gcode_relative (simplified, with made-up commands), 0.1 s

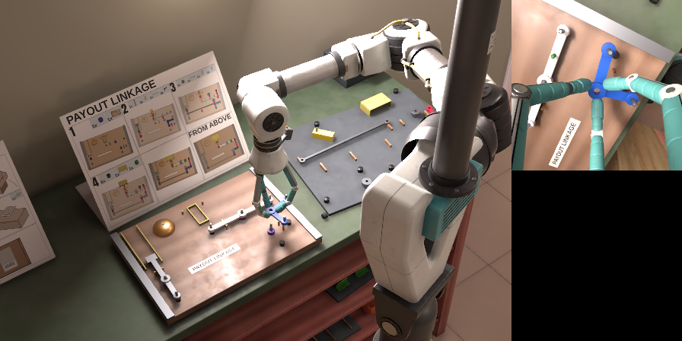R 433 -116 89, 0 -1 -100, -93 37 0, 17, tips 0 -13 199, 13 8 199, -13 9 199. Base. Camera -371 800 1395, 49 -53 -70, -76 -65 -4

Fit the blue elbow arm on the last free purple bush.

G91 G1 X-0.8 Y1.2 Z-3.9 A-0.1 B0.1 C-1.8 S1.8
